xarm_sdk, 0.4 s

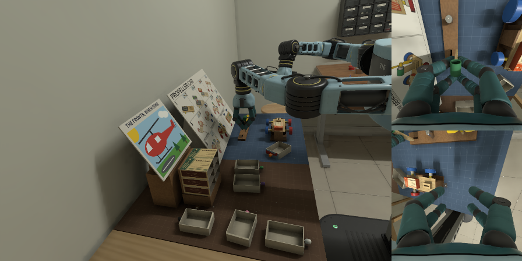R 412 -207 106, 16 38 -91, 9 -93 -37, 41, tips 19 -29 131, 19 29 131, -19 29 131, -19 -29 131. L 541 3 66, 1 0 -100, -100 0 -1, 0, tips 18 7 131, 19 -8 131, -19 -5 131, -19 6 131. Base. Camera 407 847 450, 35 -84 -41, -94 -32 -14
right.set_servo_cartesian([412.0, -206.6, 106.0, -158.1, -10.5, 1.3])
right.set_gripper_position(315)
right.move_thumb(18.5, -28.8, 131.4)
right.move_index(18.6, 28.8, 131.1)
right.move_middle(-18.6, 29.2, 131.0)
right.move_ring(-18.6, -29.2, 131.1)
left.set_servo_cartesian([541.3, 3.4, 66.2, -179.7, 0.1, -90.2])
left.set_gripper_position(0)
left.move_thumb(18.5, 6.6, 130.7)
left.move_index(18.6, -8.1, 130.9)
left.move_middle(-18.6, -5.2, 130.8)
left.move_ring(-18.6, 5.6, 130.9)
base.move(0.0, 0.0, 0.0)

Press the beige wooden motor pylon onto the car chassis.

right.set_servo_cartesian([411.7, -206.7, 106.1, -158.1, -10.6, 1.3])
right.set_gripper_position(316)
right.move_thumb(18.5, -29.2, 131.3)
right.move_index(18.6, 28.9, 131.1)
right.move_middle(-18.6, 29.6, 130.5)
right.move_ring(-18.6, -28.8, 131.1)
left.set_servo_cartesian([437.6, -49.4, 108.7, -180.0, 0.0, -90.7])
left.move_thumb(18.5, -4.3, 125.8)
left.move_index(18.6, 7.5, 123.0)
left.move_middle(-18.6, 10.4, 122.9)
left.move_ring(-18.6, -10.4, 122.9)
